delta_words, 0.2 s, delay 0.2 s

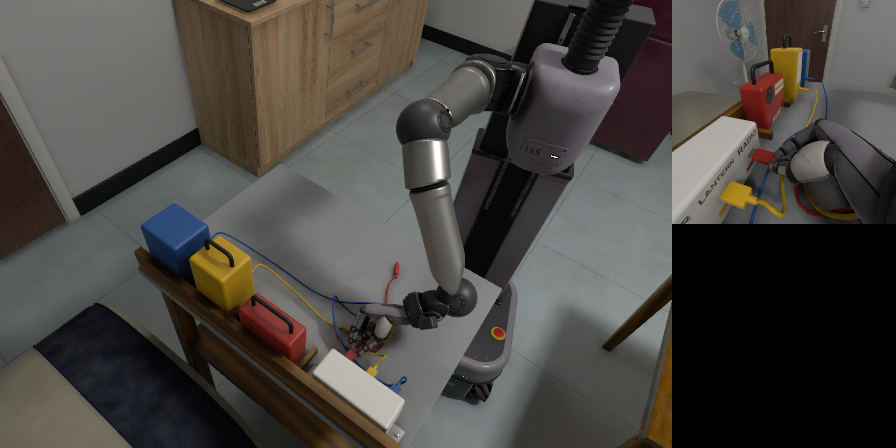R 92 750 390, -47 67 -58, -76 3 65, 0, tips 11 33 104, 13 48 106, 5 37 60, -8 34 53. Base. Camera 788, 5 73 68, 100 -7 0

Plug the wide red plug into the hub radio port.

R left 3 up 1 near 6 tipaway 1 cw 2 tipleft 1t502503500i500497499m500500499r500500500 B500500500
